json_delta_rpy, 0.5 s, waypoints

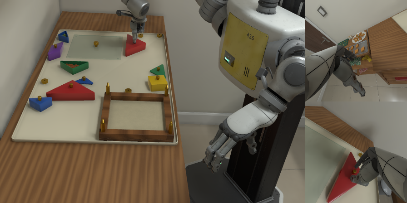R 280 -576 60, 3 -2 -100, -50 -87 0, 16, tips 15 28 134, 16 73 135, 7 48 72, -11 45 65. L 472 422 234, 0 0 -100, -100 0 0, 104, tips 9 10 133, 25 -112 135, 6 -113 135, -11 -113 131. Base. Camera 943 894 810, -39 -72 -57, -90 43 6

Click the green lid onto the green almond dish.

{"right": {"position": {"x": -0.5, "y": 8.4, "z": 24.5}, "rotation": {"roll": 0.0, "pitch": 0.1, "yaw": -1.0}, "grip": 0.17, "thumb": {"thumb_x": -0.6, "thumb_y": -0.8, "thumb_z": -0.1}, "index": {"index_x": -0.1, "index_y": 0.6, "index_z": 0.0}, "middle": {"middle_x": 0.1, "middle_y": -0.5, "middle_z": 7.4}, "ring": {"ring_x": 0.0, "ring_y": -1.1, "ring_z": 5.1}}, "left": {"position": {"x": 0.0, "y": -0.3, "z": 0.0}}, "base": {"forward": -0.1, "left": -0.1, "turn_left": 0.0}}
